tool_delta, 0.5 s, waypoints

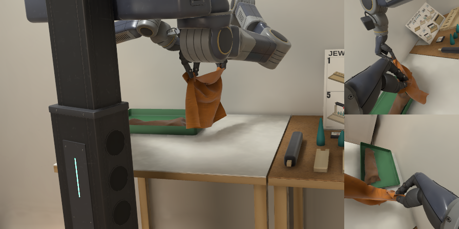R 159 259 1762, 0 100 0, -51 0 86, 0, tips 14 35 125, 24 48 125, 8 51 126, -10 43 56, -22 42 51. L 55 257 1627, 18 97 14, -75 22 -62, 0, tips 15 -35 126, 24 -46 124, 8 -49 126, -10 -43 56, -22 -42 51. Base. Camera 1281, -2 24 97, 100 7 0

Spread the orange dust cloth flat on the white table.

R537569456500500514500t503522492i497490496m498491496r500500500l501499500 L437532447504501505500t502477492i498506497m497511494r500500500l501501501 B500500500
